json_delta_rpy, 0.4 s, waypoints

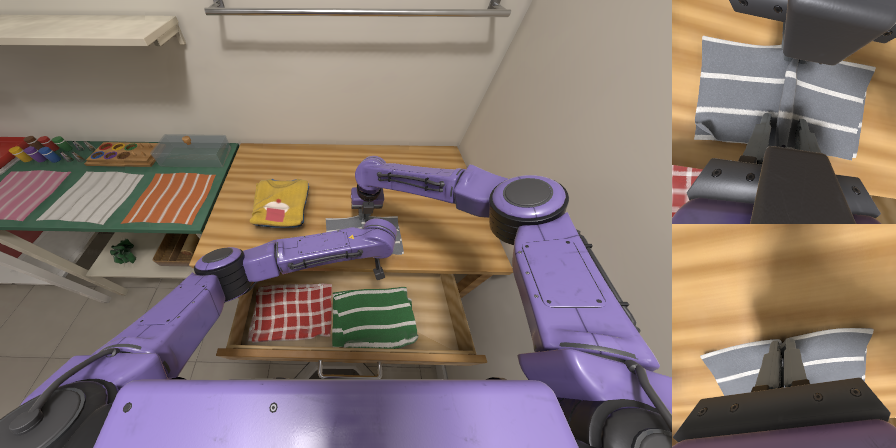R 608 -94 833, 10 0 -99, 2 -100 0, 9. L 504 -95 822, 48 0 -88, 0 -100 0, 36. Base. Head 0 54. Camera 123 0 1459, 58 0 -81, 0 -100 0

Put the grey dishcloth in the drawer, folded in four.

{"right": {"grip": 0.06}, "left": {"position": {"x": -0.2, "y": 0.0, "z": 0.1}, "rotation": {"roll": 0.1, "pitch": -0.1, "yaw": -0.1}, "grip": 0.31}, "base": {"forward": -0.1, "left": 0.0, "turn_left": 0.0}, "head": {"pan": 0.1, "tilt": -0.1}}
